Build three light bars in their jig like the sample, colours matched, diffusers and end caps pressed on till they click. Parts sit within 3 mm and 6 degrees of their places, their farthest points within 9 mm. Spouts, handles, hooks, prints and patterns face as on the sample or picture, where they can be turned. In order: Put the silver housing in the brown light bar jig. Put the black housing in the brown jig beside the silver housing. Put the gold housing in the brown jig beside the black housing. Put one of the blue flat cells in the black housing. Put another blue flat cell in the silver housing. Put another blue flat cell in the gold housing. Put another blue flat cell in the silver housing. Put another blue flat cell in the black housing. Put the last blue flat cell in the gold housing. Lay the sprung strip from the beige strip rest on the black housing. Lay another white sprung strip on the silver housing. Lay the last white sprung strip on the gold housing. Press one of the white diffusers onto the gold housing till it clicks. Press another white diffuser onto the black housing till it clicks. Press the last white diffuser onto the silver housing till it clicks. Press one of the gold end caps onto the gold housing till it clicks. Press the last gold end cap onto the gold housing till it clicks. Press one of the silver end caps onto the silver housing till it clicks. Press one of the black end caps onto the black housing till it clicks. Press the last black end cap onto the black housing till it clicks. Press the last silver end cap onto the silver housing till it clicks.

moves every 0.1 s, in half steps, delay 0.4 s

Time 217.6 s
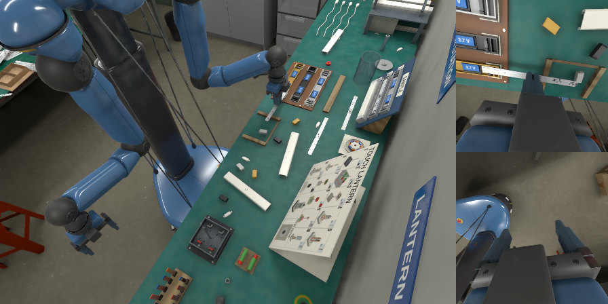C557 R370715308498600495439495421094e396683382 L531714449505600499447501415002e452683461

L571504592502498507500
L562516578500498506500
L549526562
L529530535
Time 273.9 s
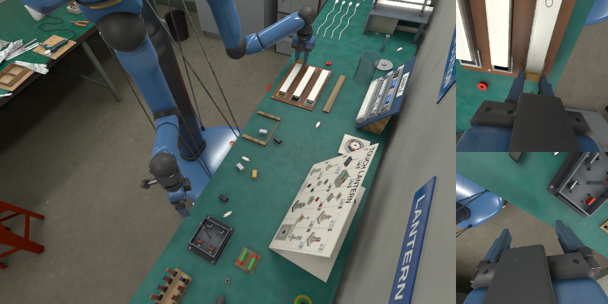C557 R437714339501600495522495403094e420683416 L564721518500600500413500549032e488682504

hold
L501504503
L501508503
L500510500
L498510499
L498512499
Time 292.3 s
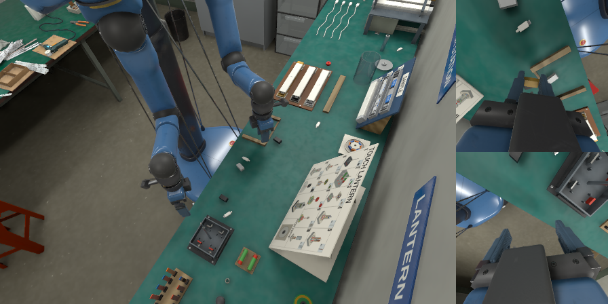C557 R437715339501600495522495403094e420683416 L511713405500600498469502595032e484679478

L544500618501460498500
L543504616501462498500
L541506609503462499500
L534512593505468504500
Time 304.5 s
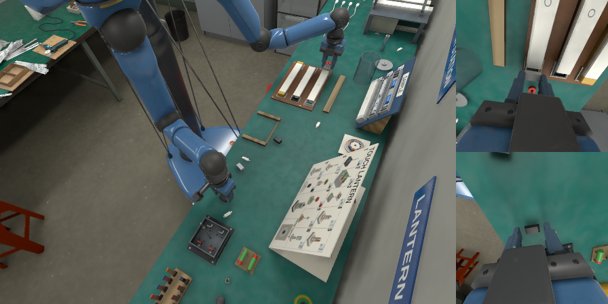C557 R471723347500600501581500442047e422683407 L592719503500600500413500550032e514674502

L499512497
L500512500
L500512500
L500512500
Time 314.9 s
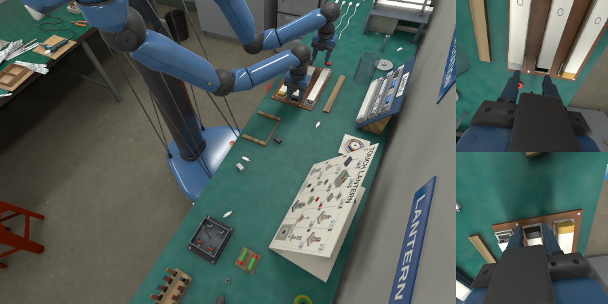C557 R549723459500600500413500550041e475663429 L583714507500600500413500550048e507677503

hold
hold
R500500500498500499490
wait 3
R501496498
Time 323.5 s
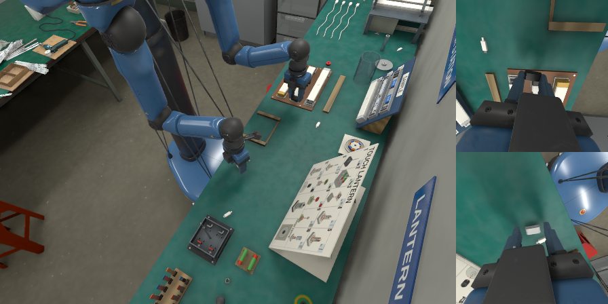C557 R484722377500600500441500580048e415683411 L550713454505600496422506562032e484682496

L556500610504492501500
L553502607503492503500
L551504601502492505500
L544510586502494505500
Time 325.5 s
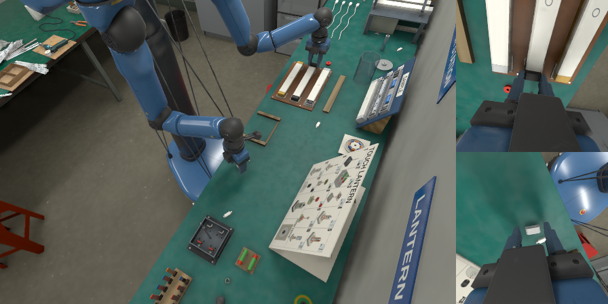C557 R485722377500600500440500580048e415683411 L578721511500600500413500550032e500679504

L496520500
L496526500
L494534500
hold
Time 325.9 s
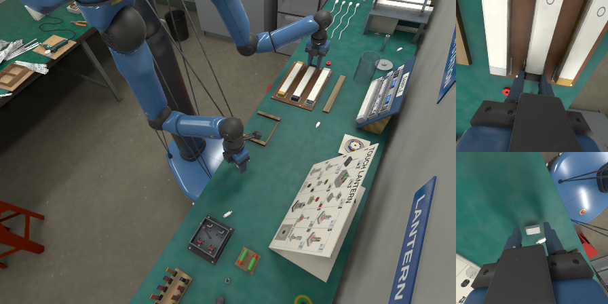C557 R484722377500600500440500580048e415683411 L578723511500600500413500550032e500679504

L494534500
hold
hold
L496524500
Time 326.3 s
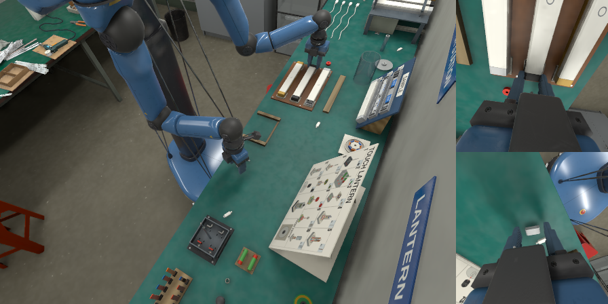C557 R484722376500600500440500580048e415682411 L578723511501600500413501550032e500679504

L497516501
L498508499
L500500500
L500496500
L500492500
L500490500
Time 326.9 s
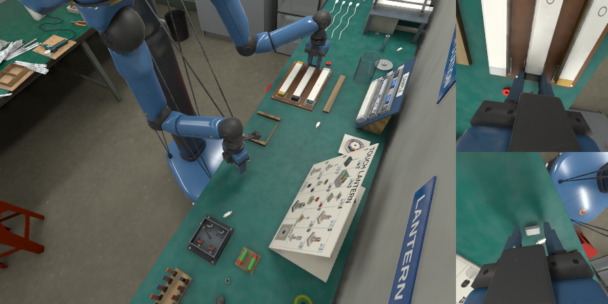C557 R484722376500600500441500580048e415683411 L578724511501600500413501550032e500680504

hold
hold
hold
R499508502 L500504500
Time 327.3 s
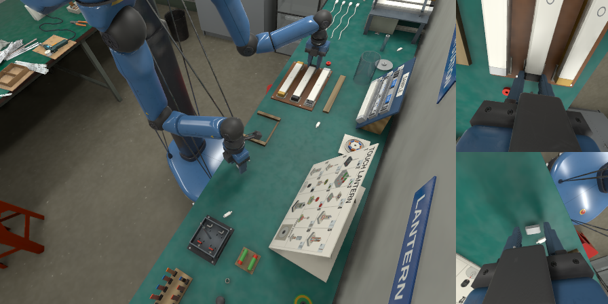C557 R485722377500600500440500580048e415683411 L578723511500600500413500550032e500680504

R499518502500498500500 L500506500498500499516
R500522500 L500504500
R498520499500500500477
hold
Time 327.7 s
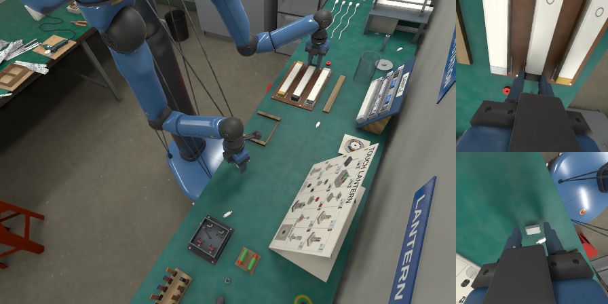C557 R485722377500600500440500580048e415683411 L578722511500600501413500550032e500679504

hold
R500500500
hold
hold
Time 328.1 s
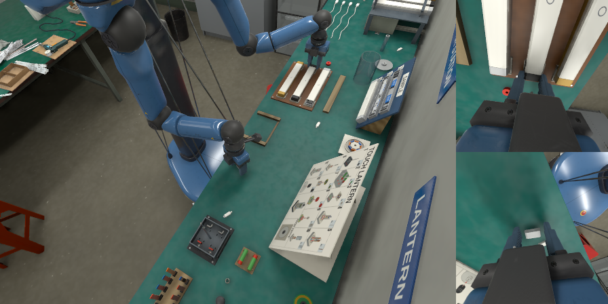C557 R485726377500600500440500580048e414683412 L578723511500600500413500550032e500680504

hold
hold
R500500500500500500490
hold
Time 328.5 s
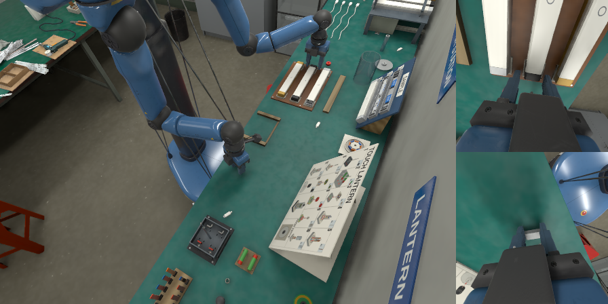C557 R484727377500600500440500580032e414683412 L578723511500600500413500550048e500679504

L500498500
L500490500
R500498500 L499478502500500500540
R500486500 L502466516500500500540
R502472501 L503460536500500500540
R508454507499498497500 L505460564501500498540
R519444518498496495500 L507462586503500497540
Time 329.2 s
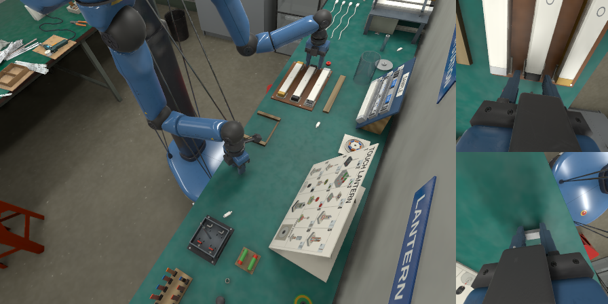C557 R484727377500600500440500580032e414683412 L578722511500600500413500550048e500679504

R546454542497494492500 L510464601503500497532
R571470564497490490500 L510468605501500496500
R585484578500488494500 L508474594501500496500
R591494585503486499500 L507480576503500497500
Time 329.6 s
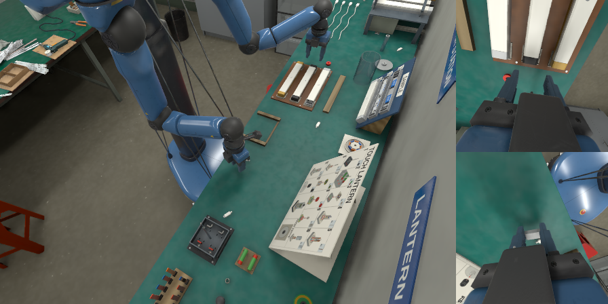C557 R485721377501600500440501580032e415683411 L579714519501600500413501550061e503679506

R592500588504486501500 L506486550
R592500588503486503500 L504490529
R592500588502486507500 L500496515
R591500587501486509500 L500498504501500498500
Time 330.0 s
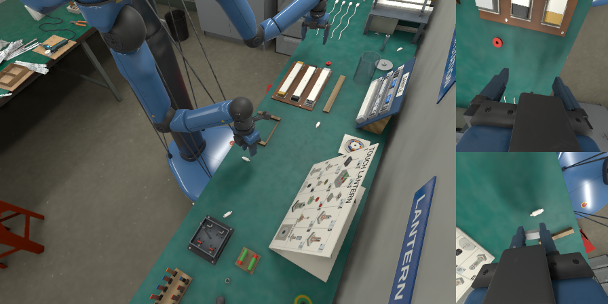C557 R499713390506600498434506575032e422683408 L581707540504600501413503550093e508676514

R592500588502486505500
R592500588502486501500
R594500588500486500500
R592500588500486500500
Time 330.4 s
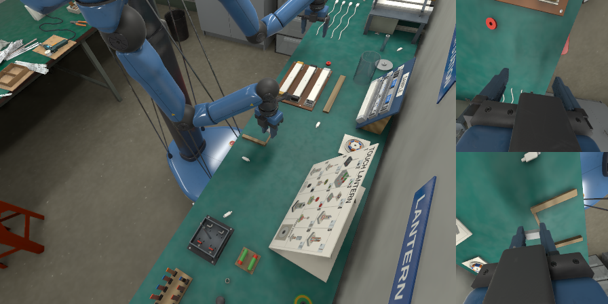C557 R519713409503600499427502568032e442681408 L582705548504600502413503550093e510674517

R591500585501486498500
R586502581501488498500
R576510570501490498500
R561518554503492499500
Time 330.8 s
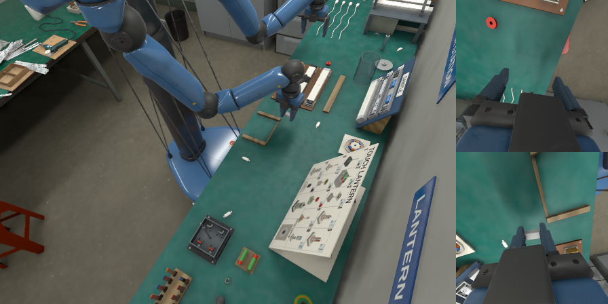C557 R537713426500600500421500561032e463673415 L582705548505600502413503550093e510675517

R535522531503494499500
R513522511
R502516501
hold
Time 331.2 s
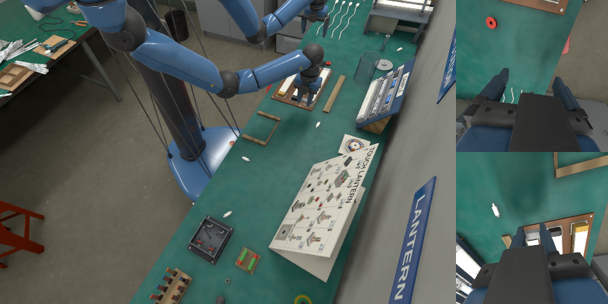C557 R556714445499600499415500553032e481659425 L582705548505600503413503550093e510675517

hold
hold
R502506501
R502510501
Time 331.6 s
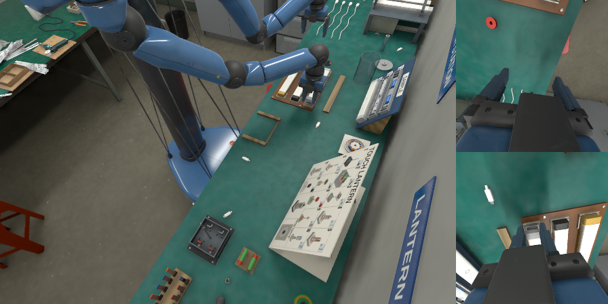C557 R562719451500600500413500550032e486653427 L582705548505600502413503550093e510675517

R502510501
R502508501
R499510502
R499512502
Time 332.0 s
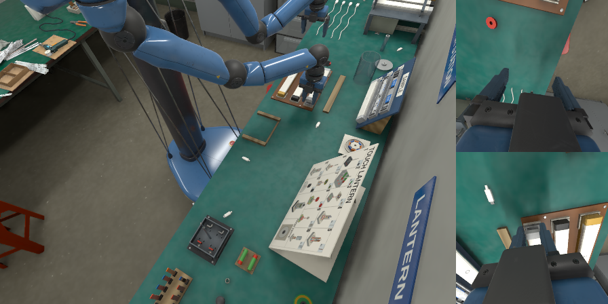C557 R562719451500600500413500550032e486653427 L582705548505600502413503550093e510675517

R498512499
R498512499
R496518499
R494526498
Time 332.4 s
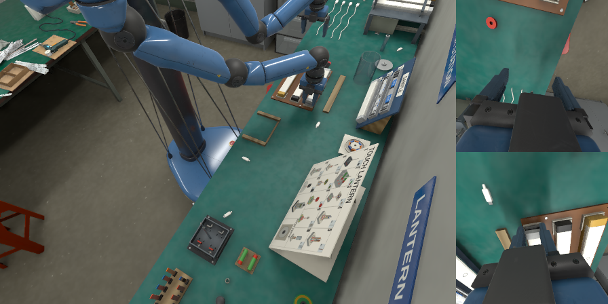C557 R563722451500600500413500550032e487652428 L582705548505600502413503550093e510675517

R491536496
R489544496
R489544496497500503500
R489544496
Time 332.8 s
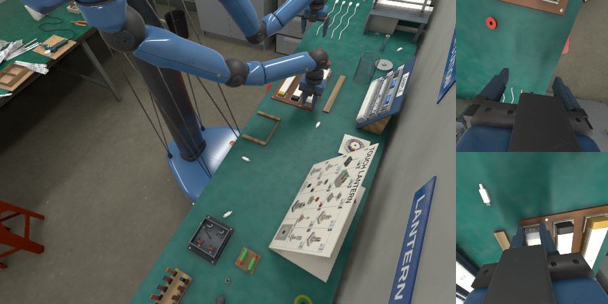C557 R563723451500600500413500550032e487652428 L582705548505600502413504550093e510674517

hold
hold
R491532496
R493522497
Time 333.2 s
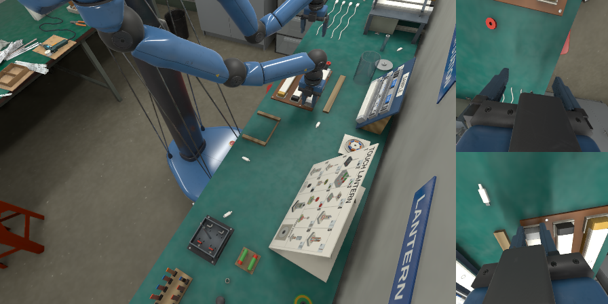C557 R563724451502600501413501550032e487652428 L581705548506600502413504550093e510674517

R496512499
R498502499
R500496500
R500492500
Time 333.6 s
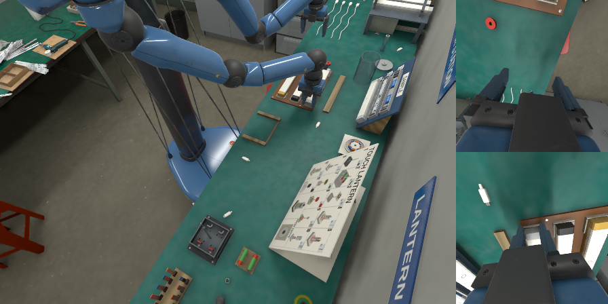C557 R563724451502600501413502550032e487653428 L581705548506600502413504550093e510675517

hold
hold
hold
hold
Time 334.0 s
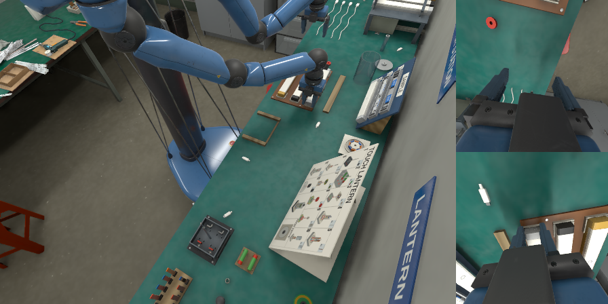C557 R563724451501600500413501550032e487653428 L582705548505600502413503550093e510675517

R498502499
R498506499500500500516
hold
hold
hold
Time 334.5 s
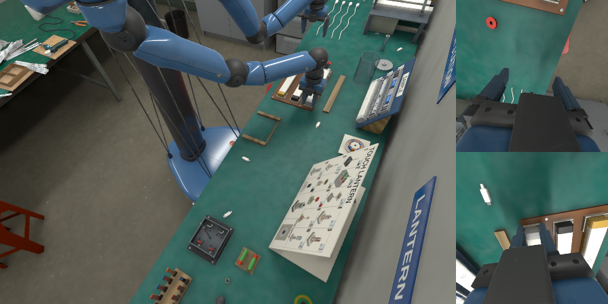C557 R563723451500600500413500550032e487652428 L582705548505600502413503550093e510675517

hold
R500500500
R500498500
R500488500
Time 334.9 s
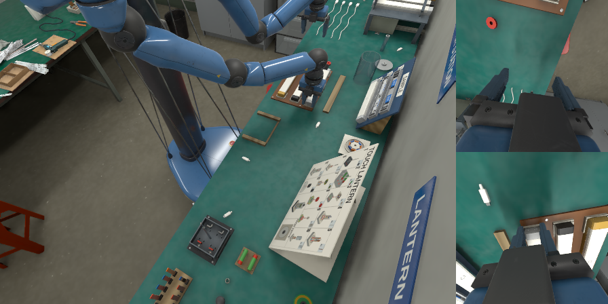C557 R563724451501600500413501550038e487653428 L582705548505600502413503550093e510675517

R496478499500500500540
R487468489500500500540
R475462477501500498533
R455462461501500496500
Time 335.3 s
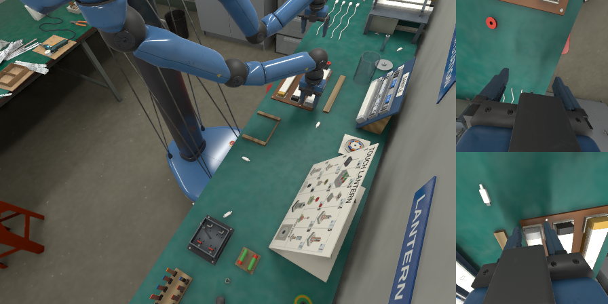C557 R563723451500600500413500550048e487652428 L582705548505600502413503550093e510675517

R437464447501500496500
R424466436501500496500
R421468433500500496500
R428474437500500496500
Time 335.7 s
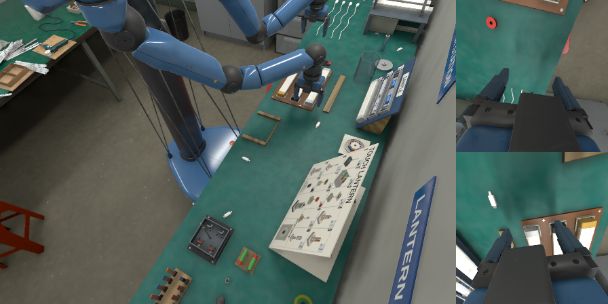C557 R559716448502600500413501550094e483657426 L582705548505600502413503550093e510675517

R439480448
R456486464501500498500
R474490479
R487496489
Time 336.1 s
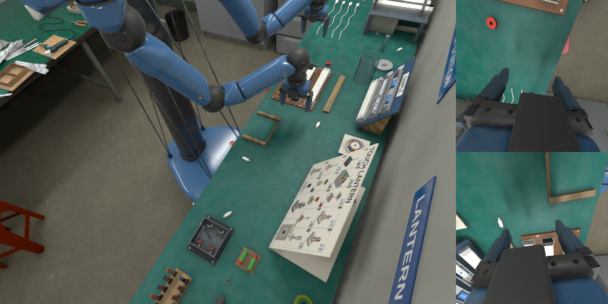C557 R543708434506600501413505550094e466671418 L582705548505600502413503550093e510675517

hold
hold
hold
hold
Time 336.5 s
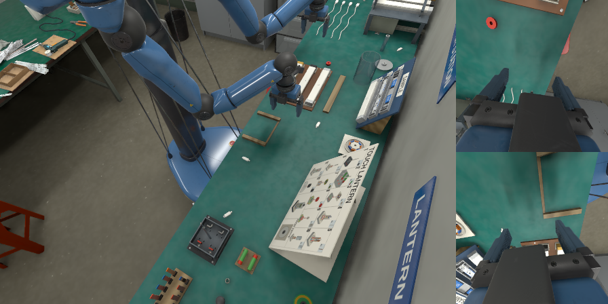C557 R534705427508600501413506550094e457676414 L582705548505600502413503550093e510675517

hold
hold
hold
hold
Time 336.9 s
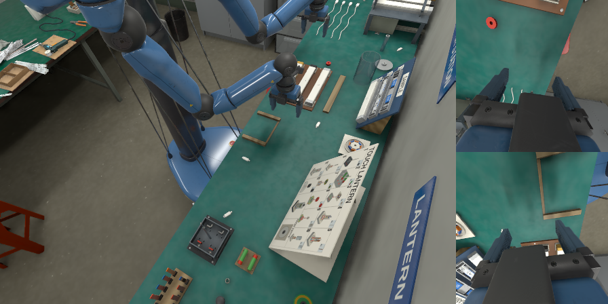C557 R534705427507600501413506550094e457676414 L582705548505600502413503550093e510675517

hold
hold
hold
hold
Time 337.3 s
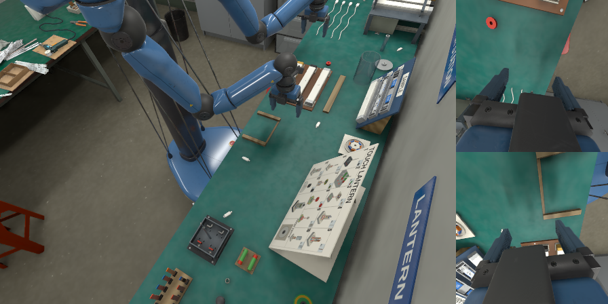C557 R534705427507600501413506550094e457676414 L582705548505600502413503550093e510675517

done
